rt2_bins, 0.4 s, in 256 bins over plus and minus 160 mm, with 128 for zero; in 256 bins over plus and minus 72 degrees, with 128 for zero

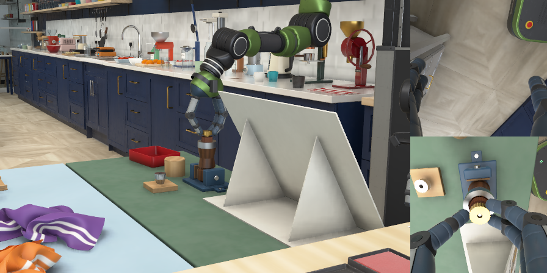R 590 -314 951, 0 0 -100, -92 39 0, 21, tips 0 -20 145, 12 18 147, -12 18 147. L 477 221 849, 0 0 -100, -100 0 0, 126, tips 0 75 145, 12 -74 147, -12 -74 147. Base. Camera 1747 592 1204, -77 -61 -18, -62 79 0

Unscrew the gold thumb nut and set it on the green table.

0 128 129 128 128 128 53 189 128 124 129 128 133 128 128 133 128 128 128 128 128 128 128 0 128 128 128 128 128 128 128 128 128 128 128 128
